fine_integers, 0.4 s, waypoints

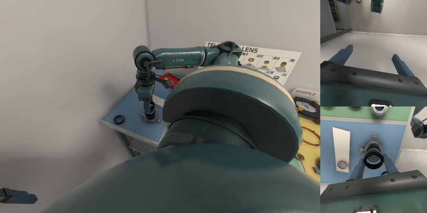R 294 -327 953, -1 0 -100, -43 90 0, 51. L 347 152 958, 1 1 -100, 0 100 1, 110. Base. Head -58 47. Camera 72 -67 1304, 36 -58 -73, -85 -53 0
29441,-32724,95275,6972,-30541,24,5089,34710,15241,95829,13,31358,161,11000,0,0,0,-10082,8212

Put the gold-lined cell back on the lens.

29415,-32762,93179,6976,-30577,20,4148,34710,15241,95827,12,31358,161,11000,0,0,0,-10080,8212
